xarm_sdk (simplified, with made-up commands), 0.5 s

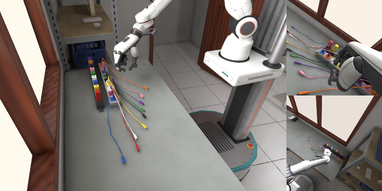R 682 -85 117, 5 19 -98, 96 25 10, 8, tips 24 46 154, 25 88 157, 9 62 105, -14 57 94, -30 55 84. Base. Camera 882 820 651, -25 -76 -61, -95 31 0
arm.set_servo_cartesian([681.6, -85.1, 116.6, 174.1, -10.1, 105.8])
arm.set_gripper_position(48)
arm.move_thumb(24.0, 45.9, 154.4)
arm.move_index(25.3, 87.8, 156.9)
arm.move_middle(8.9, 62.0, 105.3)
arm.move_ring(-14.0, 56.7, 94.0)
arm.move_little(-30.2, 55.2, 84.5)
base.move(0.0, 0.0, 0.0)

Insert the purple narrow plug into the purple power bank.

arm.set_servo_cartesian([666.4, 14.3, 58.8, 179.4, -24.5, 115.1])
arm.set_gripper_position(47)
arm.move_thumb(24.1, 45.9, 154.4)
arm.move_index(25.3, 87.6, 156.8)
arm.move_middle(9.3, 62.0, 104.7)
arm.move_ring(-14.3, 57.1, 93.5)
arm.move_little(-29.7, 55.1, 84.5)
